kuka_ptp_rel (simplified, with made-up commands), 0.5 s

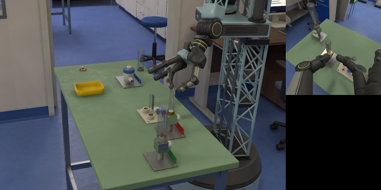R joints -74 41 -8 115 43 -22 71, 439 671 181, 54 47 -70, 67 -74 3, 18, tips 0 -23 175, 30 123 158, 0 18 177, -30 123 158. Torso joints 635. Camera 759 2028 791, -12 -90 -43, -99 12 3

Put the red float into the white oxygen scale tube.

PTP_REL {A1 -9.54, A2 6.22, A3 -8.64, A4 -4.55, A5 34.61, A6 0.38, A7 -11.03}
GRIP(21.2)
SET_thumb({thumb_x 0.0, thumb_y -3.3, thumb_z 1.5})
SET_index({index_x 0.0, index_y 1.6, index_z -0.7})
SET_middle({middle_x 0.0, middle_y 6.2, middle_z 2.3})
SET_ring({ring_x 0.0, ring_y 1.7, ring_z -0.7})
SET_torso({t1 -0.9})
